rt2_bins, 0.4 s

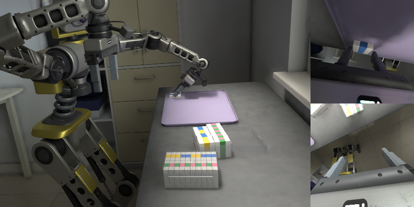R 316 -342 309, 0 0 -100, 0 -100 0, 110. L 351 427 29, -70 -11 -71, 15 -99 0, 58. Base. Camera 664 -1103 518, -26 91 -33, 97 24 -8

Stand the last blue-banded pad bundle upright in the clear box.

0 128 128 128 128 128 128 0 142 132 123 128 128 128 132 128 128 128
